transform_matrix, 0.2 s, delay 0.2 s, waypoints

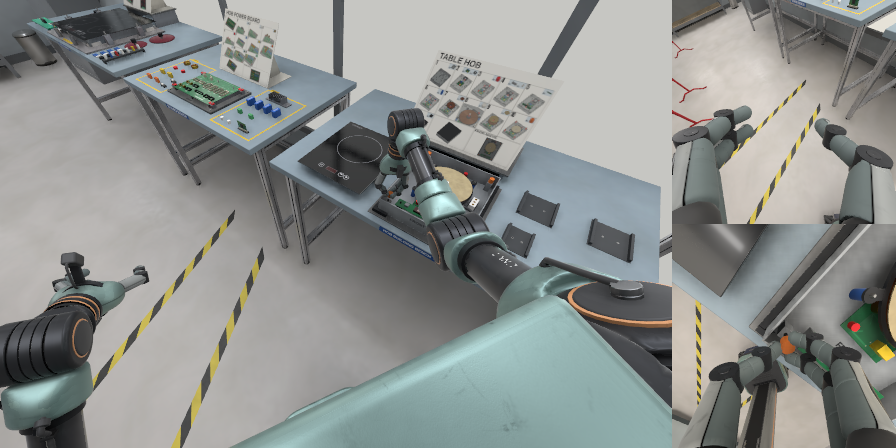R 601 -404 948, 0 0 -100, -25 -97 0, 3, tips 0 -10 145, 12 13 146, -12 7 146. L 510 294 1064, 80 13 -59, -2 -97 -24, 69, tips 0 43 146, 12 -43 147, -12 -43 146. Base. Head -22 52. Camera 123 -29 1537, 57 -23 -79, -37 -93 0
right matrix: 0.967 -0.254 0.002 0.601 -0.254 -0.967 -0.002 -0.404 0.002 0.001 -1.000 0.948; gripper: 0.003; thumb: 0.000 -0.010 0.145; index: 0.012 0.013 0.146; middle: -0.012 0.007 0.146
left matrix: 0.602 -0.023 0.798 0.510 -0.204 -0.971 0.126 0.294 0.772 -0.239 -0.589 1.064; gripper: 0.069; thumb: 0.000 0.043 0.146; index: 0.012 -0.043 0.147; middle: -0.012 -0.043 0.146
base: 0.000 0.000 0.000
head: -0.384 0.908

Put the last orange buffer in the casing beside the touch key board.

right matrix: 0.968 -0.250 0.003 0.601 -0.250 -0.968 -0.002 -0.404 0.004 0.001 -1.000 0.934; gripper: 0.000; thumb: 0.000 -0.001 0.141; index: 0.012 0.001 0.142; middle: -0.012 0.004 0.145
left matrix: 0.602 -0.023 0.798 0.510 -0.205 -0.971 0.126 0.293 0.772 -0.239 -0.589 1.064; gripper: 0.070; thumb: 0.000 0.044 0.146; index: 0.012 -0.044 0.147
head: -0.373 0.910
